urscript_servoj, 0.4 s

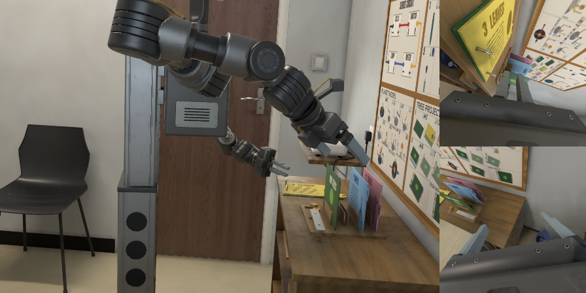R joints 62 124 -71 133 -28 11 -94, 342 -524 316, 71 25 -66, 38 -92 7, 110. L joints 6 65 -65 115 22 11 -46, 410 245 73, 67 -73 -16, 16 -7 98, 17. Torso joints 773. Base. Camera -36 -1546 544, 11 97 -21, 99 -10 5
servoj([1.0906, 2.1643, -1.2419, 2.3145, -0.4810, 0.1853, -1.6359]) # right
rq_move(0) # right
servoj([0.1061, 1.1329, -1.1281, 1.9997, 0.3764, 0.2004, -0.7966]) # left
rq_move(217) # left
set_torso([0.773])
set_base([0.000, 0.000, 0.0000])

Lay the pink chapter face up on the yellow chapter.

servoj([1.0922, 2.1658, -1.2465, 2.3146, -0.4787, 0.1858, -1.6389]) # right
servoj([0.3971, 1.0670, -1.1873, 1.8968, 0.1098, 0.3275, -1.0724]) # left
rq_move(203) # left
set_base([0.000, 0.000, 0.0004])
